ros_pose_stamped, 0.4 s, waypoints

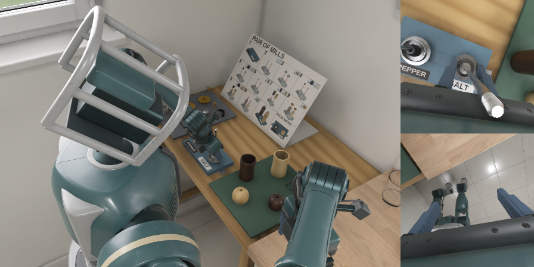R 333 -250 324, 0 0 -100, 0 -100 0, 110. L 383 326 49, 40 14 -91, 34 -94 0, 38. Base. Camera 15 -558 977, 25 71 -66, 95 -32 2
right_pose: {position: {x: 0.3327, y: -0.2503, z: 0.3244}, orientation: {x: -1.000, y: 0.000, z: 0.000, w: 0.000}}
right_gripper: {position: 0.1100}
left_pose: {position: {x: 0.3826, y: 0.3260, z: 0.0495}, orientation: {x: -0.962, y: -0.167, z: -0.215, w: 0.036}}
left_gripper: {position: 0.0383}
base: {forward: 0.0000, left: 0.0000, turn_left: 0.000}

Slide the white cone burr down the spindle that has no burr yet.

right_pose: {position: {x: 0.3332, y: -0.2499, z: 0.3245}, orientation: {x: -1.000, y: 0.000, z: 0.000, w: 0.000}}
left_pose: {position: {x: 0.3827, y: 0.3273, z: 0.0512}, orientation: {x: -0.962, y: -0.168, z: -0.212, w: 0.040}}
left_gripper: {position: 0.0483}
base: {forward: 0.0003, left: -0.0005, turn_left: -0.001}
